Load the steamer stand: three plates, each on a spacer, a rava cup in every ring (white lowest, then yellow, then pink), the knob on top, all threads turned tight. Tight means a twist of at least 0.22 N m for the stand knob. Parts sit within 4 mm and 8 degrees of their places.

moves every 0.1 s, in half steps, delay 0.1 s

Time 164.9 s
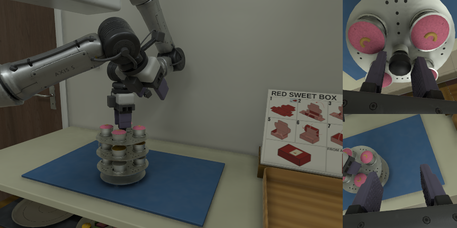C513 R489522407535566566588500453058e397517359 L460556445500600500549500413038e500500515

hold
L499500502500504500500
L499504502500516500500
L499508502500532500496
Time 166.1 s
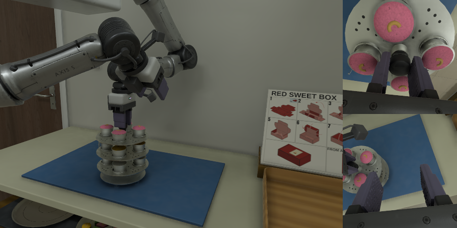C513 R489522407536566566588500453058e397517359 L461556445500600500464500407030e512498507

L499508502500554500500
L500500500500482500500
hold
hold
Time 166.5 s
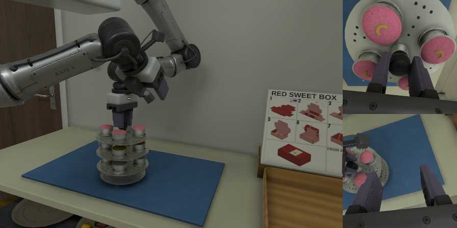C513 R489522407535566566588500453058e397517359 L461556445500600500453500411030e515497504

hold
hold
L500504500500508500500
L500506500501516498500
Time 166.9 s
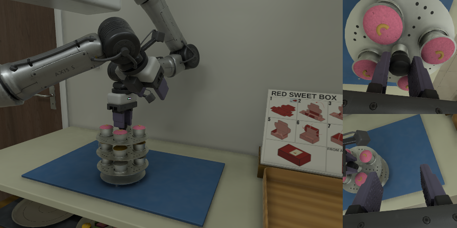C513 R489521407535566566588500453058e397517359 L461556445500600500454500411030e514497505

L500508500501520498500
L500508500500518500500
hold
hold
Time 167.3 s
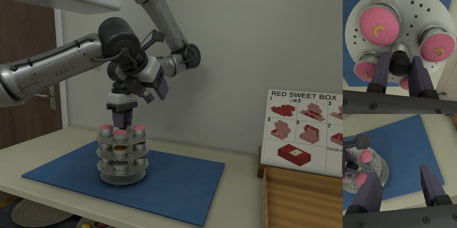C513 R489522407536566566588500453058e397517359 L461556445500600500447500415030e515497504

L500500500500500500500
hold
hold
hold
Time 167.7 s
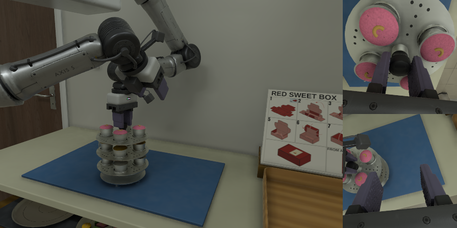C513 R489522407535566566588500453058e397517359 L461556445500600500447500415029e515497504

hold
hold
hold
hold
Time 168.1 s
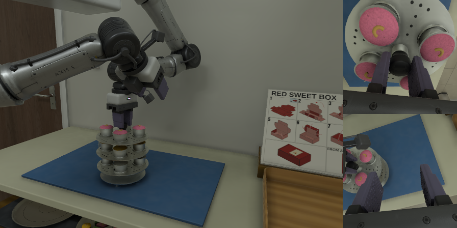C513 R489522407535566566588500453058e397517359 L461556445500600500447500415029e515497504

L500500500500500500512
hold
hold
hold
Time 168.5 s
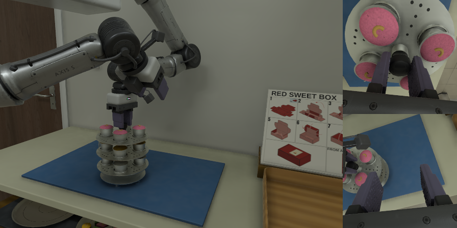C513 R489522407535566566588500453058e397517359 L460556445500600500447500415034e515497504

L500500500500500500511
L500488500500504500500
L500468500500506500500
L499452502
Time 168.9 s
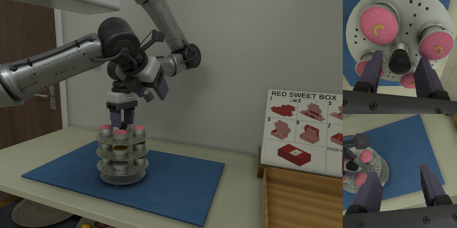C513 R489522407535566566588500453058e397517359 L460554445500600500445500416050e515497504

L496448505
L477446518
L453444533
L432456547
